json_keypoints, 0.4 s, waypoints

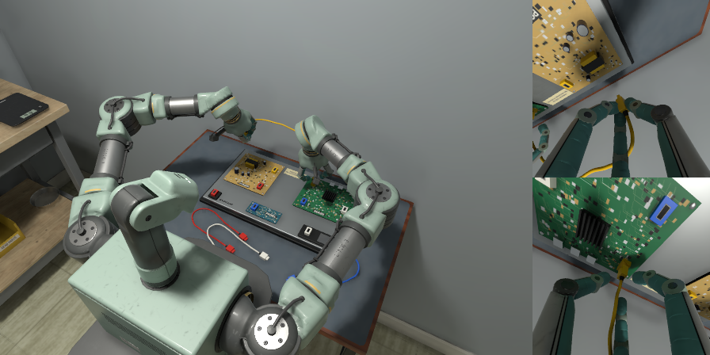R 647 -67 934, 34 0 -94, 1 100 0, 40, tips 0 -26 147, 23 13 147, -26 15 146. L 640 186 1008, 56 1 -83, 0 100 1, 5, tips 0 14 148, 5 -6 147, -7 -6 147. Base. Camera -172 -312 1744, 63 33 -71, 47 -88 1
{"right": {"points": [605.7, -66.0, 1046.6, 646.4, -96.4, 933.9, 646.9, -36.8, 933.8], "thumb": [0.0, -26.4, 146.5], "index": [23.2, 13.2, 146.7], "middle": [-26.3, 15.2, 146.3]}, "left": {"points": [573.1, 184.9, 1108.0, 639.9, 198.3, 1008.5, 640.0, 173.7, 1008.3], "thumb": [0.0, 13.8, 148.4], "index": [4.6, -6.4, 147.2], "middle": [-7.0, -6.0, 146.6]}, "base": [0.0, 0.0, 0.000]}

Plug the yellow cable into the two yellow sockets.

{"right": {"points": [604.6, -65.9, 1052.5, 644.6, -94.4, 939.5, 645.2, -38.6, 939.4], "thumb": [0.0, -26.1, 146.5], "index": [22.2, 12.8, 146.8], "middle": [-22.6, 12.3, 147.2]}, "left": {"points": [572.9, 184.9, 1107.9, 639.8, 209.8, 1008.5, 639.9, 162.1, 1008.1], "thumb": [0.0, -24.2, 119.5], "index": [-8.5, 20.0, 130.3], "middle": [5.3, 19.1, 130.9]}}
